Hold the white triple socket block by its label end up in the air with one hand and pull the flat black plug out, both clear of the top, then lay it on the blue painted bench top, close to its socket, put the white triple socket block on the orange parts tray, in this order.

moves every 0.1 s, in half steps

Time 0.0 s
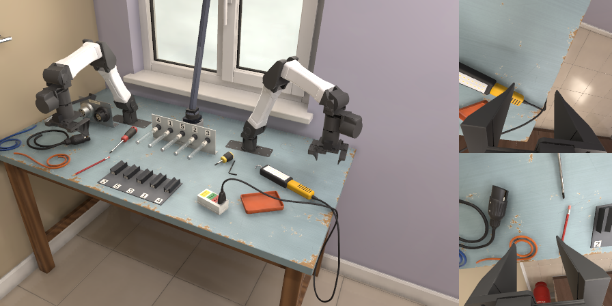C532 R357686577501600503593500464075 L592688543501600500593499464075

hold
L508500497498502498500
L521500489496506496500
L542500477491512489500
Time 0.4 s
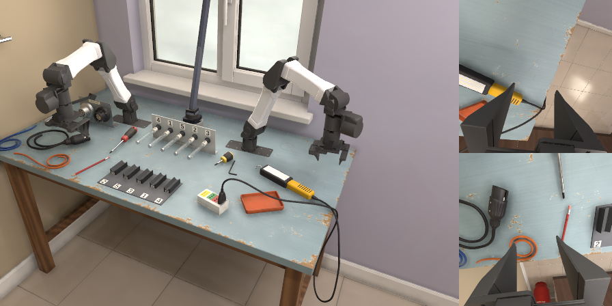C532 R358686577501600503593500464075 L594688542503600498592496462075

L569498465487518483500
L593496452481524479500
L610494441478530474500
L619494436476532472500
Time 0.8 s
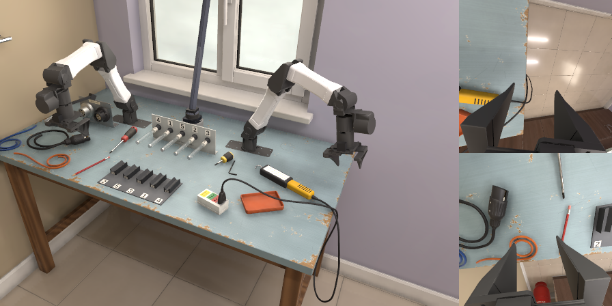C532 R358686577501600503593500464075 L613687533517597484582477448075

L623496434476532470500
L625494434476532470500
L625492434476534472500
L623492436476534472500
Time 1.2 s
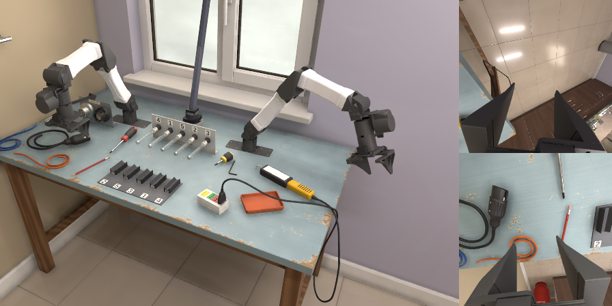C532 R358686577501600503593500464075 L634686521528590466565456438075

L621494436476532472500
L612494441478530474500
L600494449480526477500
L579496463483520481500
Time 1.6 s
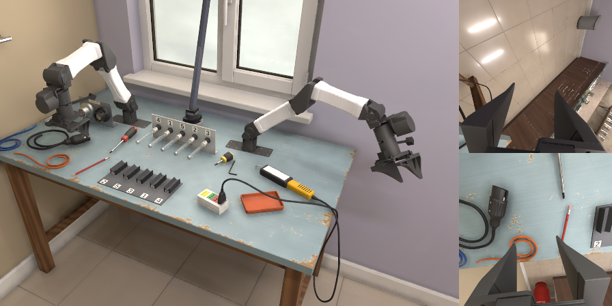C532 R358686577501600503593500464075 L655684509534577446542436435075

L556502474489514487500
L535504486492510493500
hold
hold
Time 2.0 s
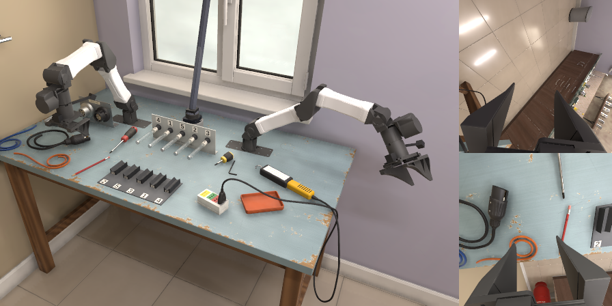C532 R358686577501600503593500464075 L663684506534571439533430437075

hold
L488502503502500500500
L468498506504502498500
L441494516506504496500
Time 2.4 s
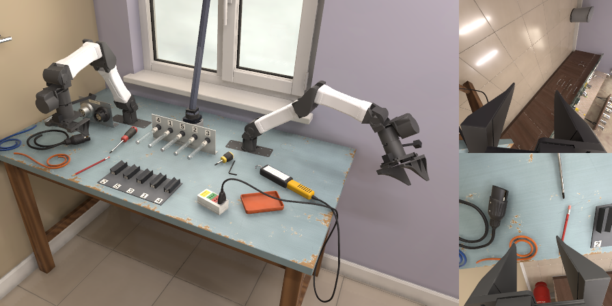C532 R358686577501600503593500464075 L659684507534572440532431435075

L415484518509508493500
L388474521509510491500
L372470521511510491500
L362472525513512491500
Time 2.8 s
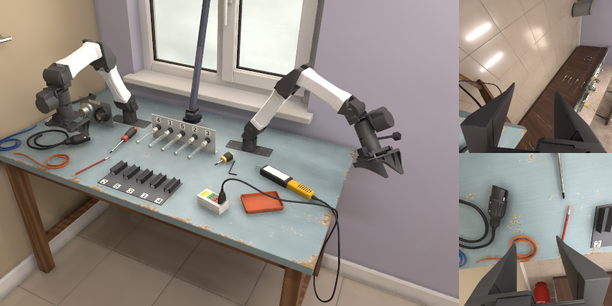C532 R358686577501600503593500464075 L637680510534574443524434429075

L362478527515512491500
L362484529515510491500
L360484527515510493500
L358482526515512493500
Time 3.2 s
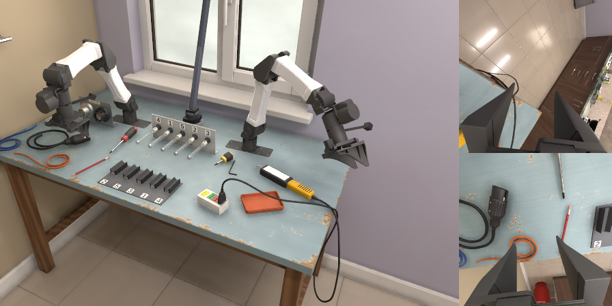C532 R358686577501600503593500464075 L610676515534577447514440422075

L360480525513512491500
L360480527513510491500
L360484529515510491500
L360486529515512491500
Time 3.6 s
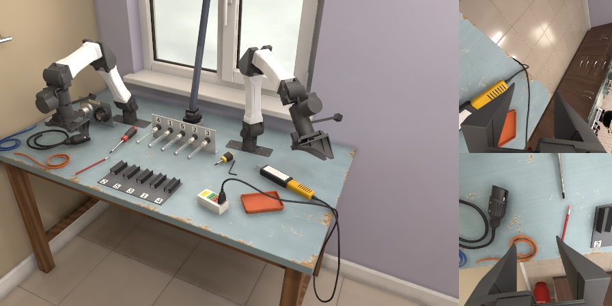C532 R358686577501600503593500464075 L582672519535579450504446416075

L360490525517514491500
L358494520519516489500
L363500515519520487500
L363508509521524485500
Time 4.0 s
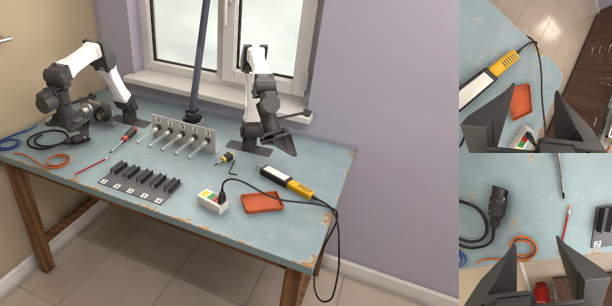C532 R358686577501600503593500464075 L555671521535583455490456411075

L364512503523528486500
L362512499523530484500
L360510495521530483500
L362512495521530483500
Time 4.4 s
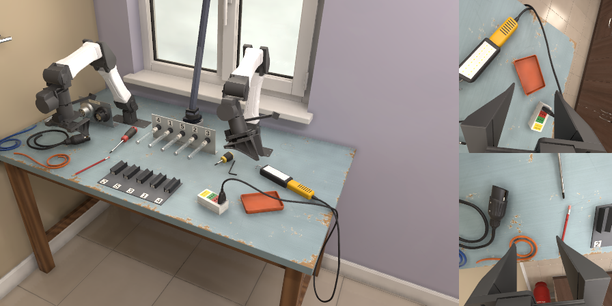C532 R358686577501600503593500464075 L527674520534586461467472410075

L362514493523530486500
L360514495523530486500
L364514495523528486500
L376522494521526485500
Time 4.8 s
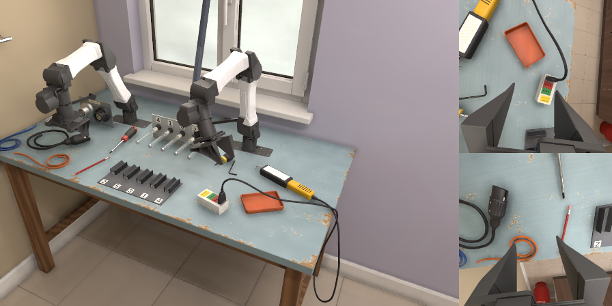C532 R358686577501600503593500464075 L501677519535588468448490415075

L395532489517522487500
L421550485513518491500
L447564480508510495500
L471568478504506498500
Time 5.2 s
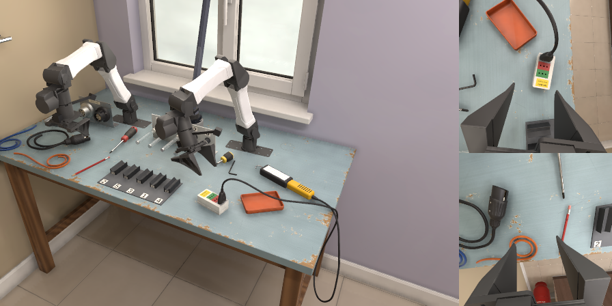C532 R357686577501600503593500464075 L487687516538588471439500421075

L488564477502502500500
L493552483
L499538490
L500524496
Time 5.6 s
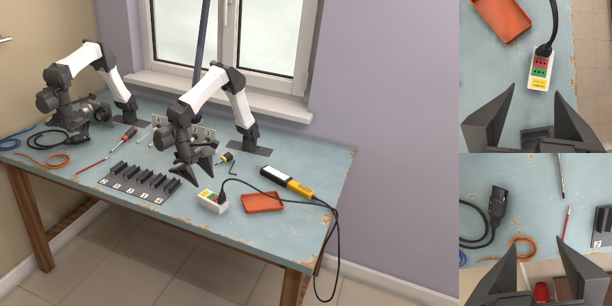C532 R358686577501600503593500464075 L486695513537588471438499421075

hold
hold
hold
L502512494502500498500
L503520488502500496500
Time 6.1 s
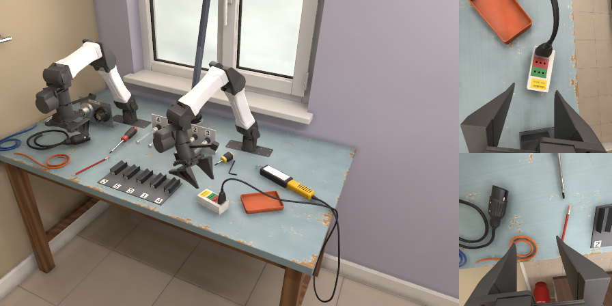C532 R357686577501600503593500464075 L486696512537588471438500421075

L505530480502498494500
L508538476502498494500
L510544477
L511546483500500498491
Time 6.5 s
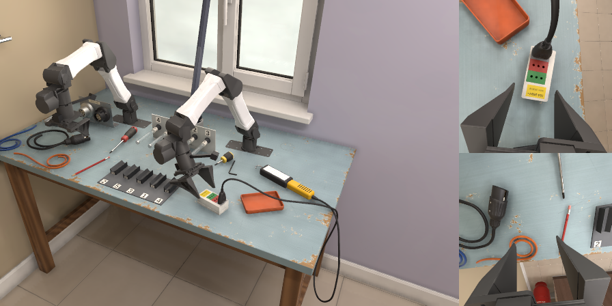C532 R358686577501600503593500464075 L487704508540587473439503421073

L509542491
L506540494
L502530498
L502522498
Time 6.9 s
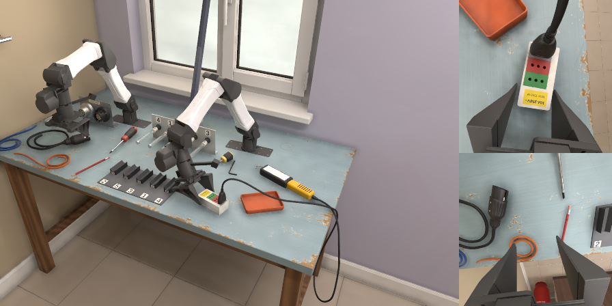C532 R358686577501600503593500464075 L488710507540587472439503421066

hold
L502506500502500498497
hold
L502504500500500500460
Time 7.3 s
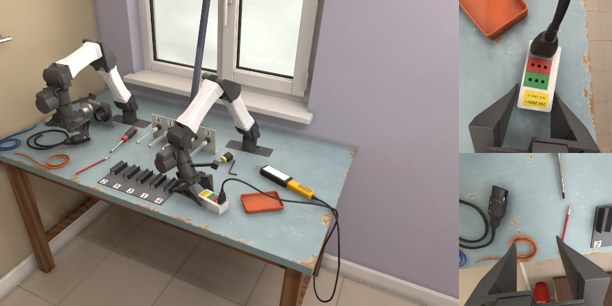C532 R358686577501600503593500464075 L488711507541587473439504421052

L502504498500500500460
L502504498500500500490
L502504500500500500490
L502504500500500500490
L502504498
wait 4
R506496504498498504500 L502496498
R511492511495494508495 L502486500
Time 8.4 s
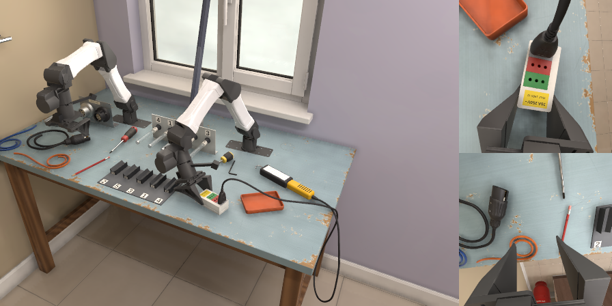C532 R358686577501600502594500465075 L488710507540587473439504421050

R523484522493488514500 L500472500502498502500
R534476526489480517493 L498454502502496506500
R544468535486474525500 L487438507503494514500
R551464544482470531494 L479428517506492522500
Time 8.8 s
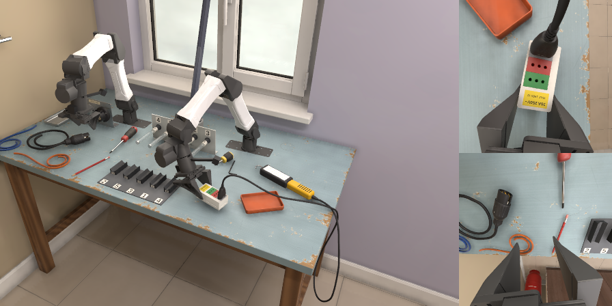C532 R365681583487599493597512478058 L487704510536591479441505419050

R557460550482468535500 L468430526514488531500
R561460552482466535494 L464434536518484537500
R560458554481466537500 L461440541521482542500
R560458554479466537493 L461442543521482544500
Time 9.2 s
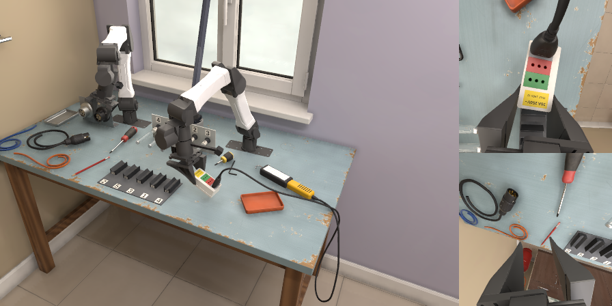C532 R378673593467591475594533498045 L479694518512599498450504413050

R563460548479466537500 L459440541521482546500
R565466541482466535500 L457438541521480546500
R570474525486466535500 L455438543523480546500
R576480509486468535500 L453440545523482548500
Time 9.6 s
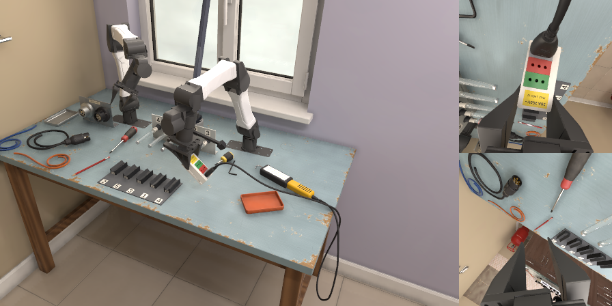C532 R392667599456578456583555514045 L471685527482597515461507408050

R583488490488468535500 L455440545521482548500
R590492472490468533497 L455440545521482548500
R595496458492468532500 L455440545523480548500
R597500452492466532500 L455440545527480548500
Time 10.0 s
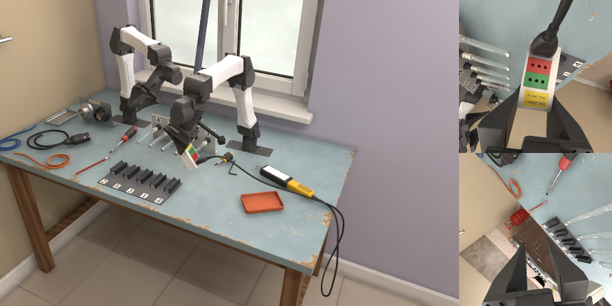C532 R409666593452564440564572526042 L464676536452584526471512405050

R598502448492466534500 L455440545527482550500
R598504444492466534500 L453438547527482550500
R598504444492468532500 L453436549525482550500
R600504447492468532500 L453434547525480550500
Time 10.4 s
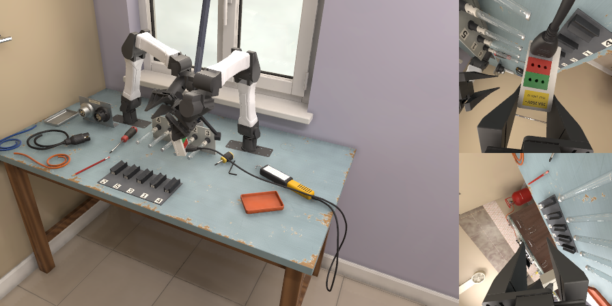C532 R426666584453552428543584533042 L457667544429564531477520405050

R604504447492466534500 L457438545525482548500
R602506449494466534500 L463444540523488542500
R600506449494468532500 L474456528518492533500
R596506448492470530500 L485466519512494525500
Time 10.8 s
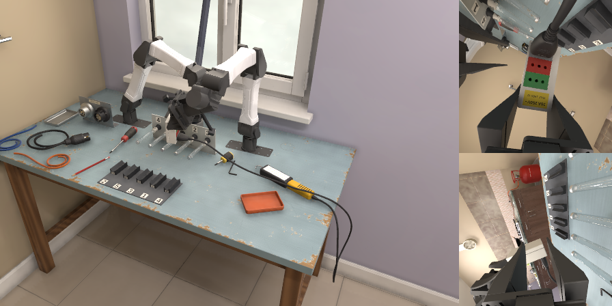C532 R448668572462537415513593535042 L450659550412539529482530406050

R583506456492474526500 L491474513
R569504465495478522500 L493480512
R552500473495484516500
R537500482497488512500
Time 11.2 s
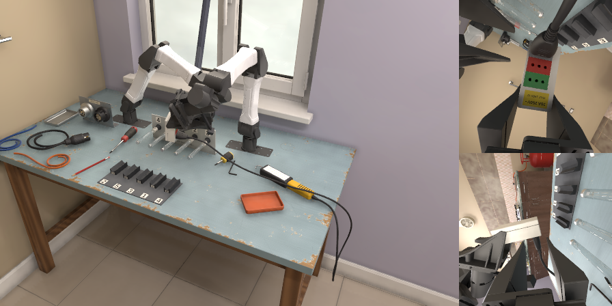C532 R459668565470530410496594533042 L449659551411536528483531406050

R521500491
hold
hold
hold
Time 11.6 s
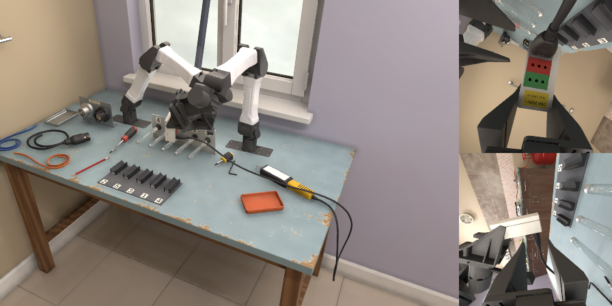C532 R461668565471529409494594533042 L449659551411536528483531406050

hold
hold
hold
hold
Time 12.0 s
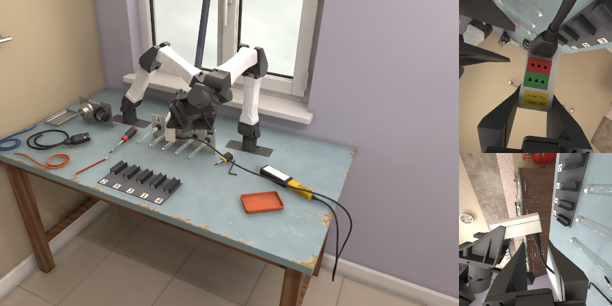C532 R461668565471529409494594532042 L449659551411536528483531406050

hold
hold
R505506492498498502500
R507508484494498502500
R510514477492498501500
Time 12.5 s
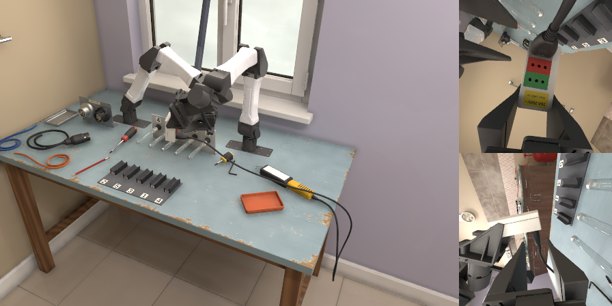C532 R461668564471528408494595531042 L449659551411536528483531406050

R504516466492500501495
R497516462494500504500
R495516462496500504495
R494514466
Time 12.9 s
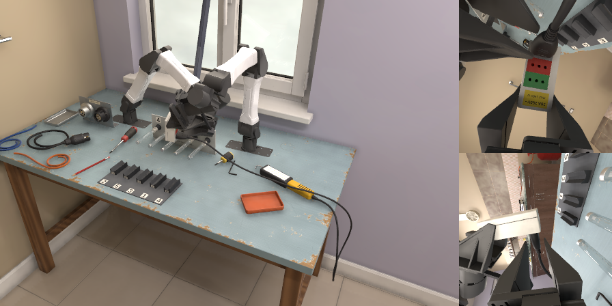C532 R461671556471523407493596526032 L449659551411536528483531406050

R494512468
R494510476
R495510482
hold
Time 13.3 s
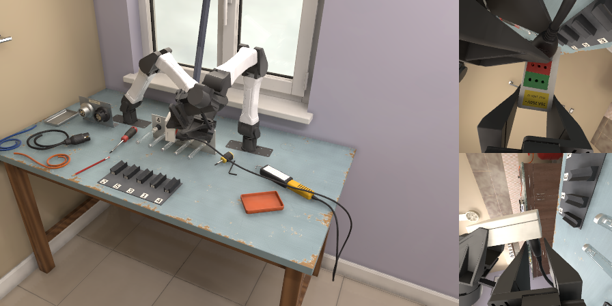C532 R461672552471523407493596526032 L449659551411536528483531406050

hold
hold
R498506498500500500469
hold
hold
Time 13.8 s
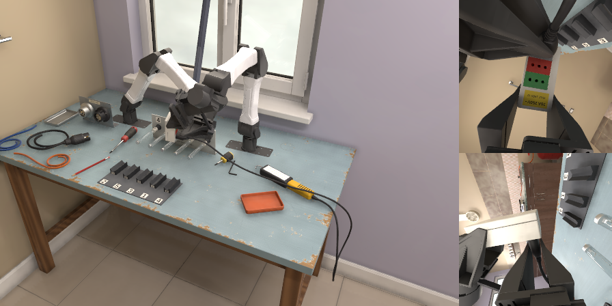C532 R460672552471523407493596525014 L449659551411536528483531406050

hold
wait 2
R514508501502494498500 L493484508499504510500
R528510504504490494500 L489482507497506512500
R536516502505486490500 L483478507497508516500
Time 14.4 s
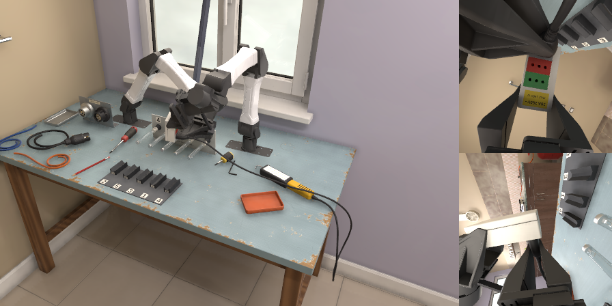C532 R461672552472523407493596526014 L449659551411536528483530406050

R548518501505482488500 L479468509495510520500
R556520502507482486500 L475462510495508522500
R562520502507480484500 L473454510492508526500
R568518503505468480500 L473450512490518531500
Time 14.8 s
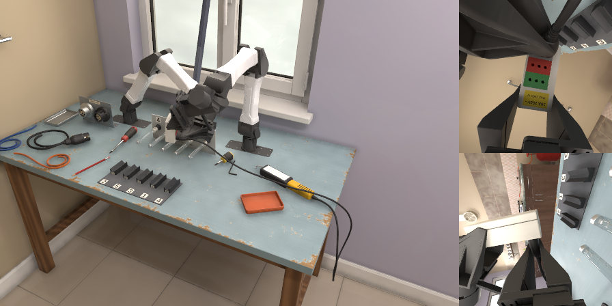C532 R462673552472525407493596527014 L449660551410535527484531406050

R572516505505460478500 L473448514490528533500
R568518503507474482500 L473446514490518527500
R562520500507490486500 L473444512490504523500
R566514502505478482500 L473444514490512527500
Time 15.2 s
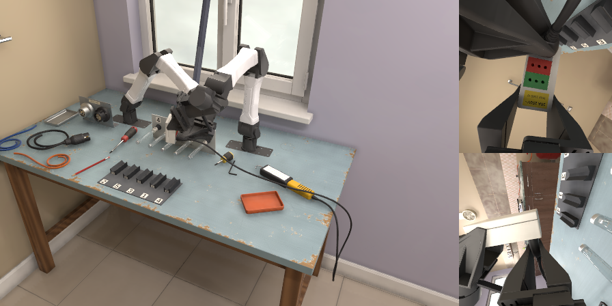C532 R462674552472524407493596527014 L449660551409534525485531406050

R572514509505460478500 L471446518490528531500
R568520507505470480500 L473450518492522528500
R564524502507488484500 L473450514493506522500
R568518505507478482500 L473448516492514526500
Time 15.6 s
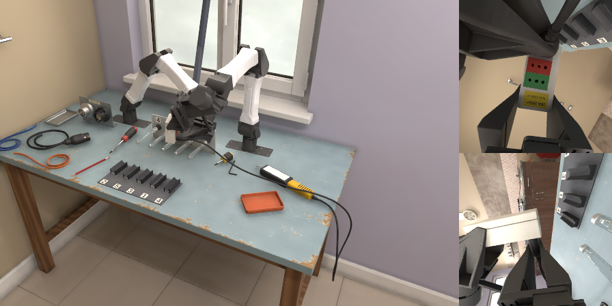C532 R462674552473524407493596527014 L449660551409533525485530406050

R572514509505462478500 L473448518490528531500
R568520507505470482500 L475450518492520528500
R562522502505488486500 L477450516493506522500
R568516505505478482500 L475448516492514526500
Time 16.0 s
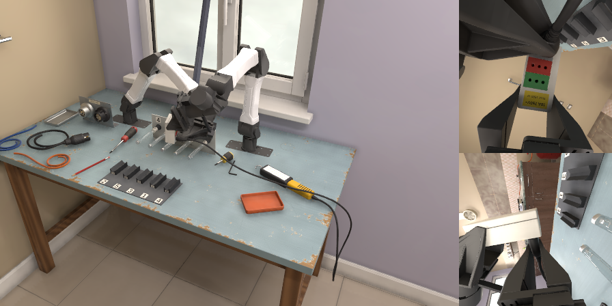C532 R462674552472524407492596527014 L449660551409532525485530406050

R572514509505460478500 L475448520492530530500
R570520507507470480500 L475450518492520526500
R564522502507488484500 L475448516493504522500
R568516505505478482500 L475448516490514525500
